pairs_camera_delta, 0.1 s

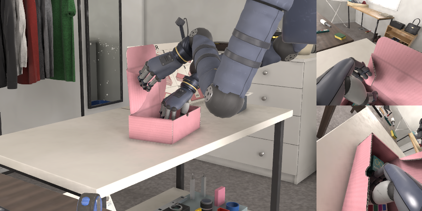R 58 76 1564, -11 93 35, -73 16 -67, 2, tips 16 38 124, 21 53 124, 4 56 125, -12 56 122, -27 58 109. L -21 -84 1484, -25 56 79, 91 -16 39, 40, tips 15 -20 125, 20 -75 126, 4 -74 126, -13 -74 122, -27 -77 110. Base. Camera 413, 0 -98 -21

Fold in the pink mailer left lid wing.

R: position x=+2 y=+17 z=+3 rotation rx=+0.2 ry=+0.2 rz=-0.9 grip=+16 thumb thumb_x=+0 thumb_y=-1 thumb_z=+0 index index_x=+3 index_y=+32 index_z=+5 ring ring_x=+0 ring_y=+1 ring_z=+0 little little_x=+0 little_y=+1 little_z=+0 | L: position x=-14 y=-2 z=+19 rotation rx=-0.3 ry=+4.8 rz=-1.0 grip=-1 thumb thumb_x=+0 thumb_y=+1 thumb_z=+0 index index_x=+0 index_y=+1 index_z=+0 middle middle_x=+0 middle_y=+0 middle_z=+0 ring ring_x=+0 ring_y=+0 ring_z=+0 little little_x=+0 little_y=+0 little_z=+0 | base forward=+0 left=+0 turn_left=+0.0
